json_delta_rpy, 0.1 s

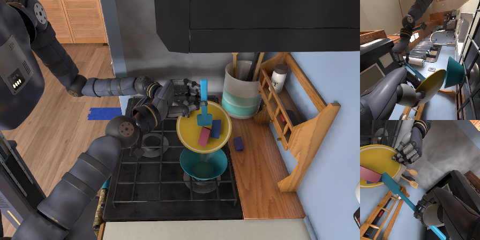R 608 -76 308, 99 10 -4, -10 99 11, 1, tips 17 39 124, 21 57 126, 4 53 125, -12 48 121, -27 50 109. L 576 55 154, 87 -37 -34, 6 76 -65, 0, tips 15 -40 123, 20 -54 125, 7 -52 124, -12 -53 120, -27 -51 109. Camera 545 -605 711, 1 75 -66, 100 -2 0

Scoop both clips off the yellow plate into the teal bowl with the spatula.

{"right": {"position": {"x": -0.2, "y": -7.5, "z": -1.3}, "rotation": {"roll": 1.9, "pitch": -1.3, "yaw": 0.9}, "grip": 0.00}, "left": {"position": {"x": 0.8, "y": -1.1, "z": 1.4}, "rotation": {"roll": 2.0, "pitch": -1.3, "yaw": 0.8}, "index": {"index_x": 0.0, "index_y": -1.2, "index_z": 0.5}, "middle": {"middle_x": 0.1, "middle_y": 1.0, "middle_z": -1.0}}}
